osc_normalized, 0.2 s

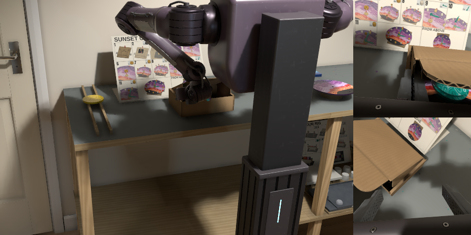R 462 -170 201, 49 32 -81, 74 -65 19, 101. L 463 99 94, 93 2 -37, 3 -100 1, 2. Base. Camera -1040 609 695, 87 -28 -41, -30 -95 2

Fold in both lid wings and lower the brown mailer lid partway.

[0.032, 0.078, 0.050, -0.060, -0.013, 0.226, -0.90, 0.000, 0.000, 0.000, 0.000, 0.000, 0.000, 0.92, 0.000, 0.000, 0.000]
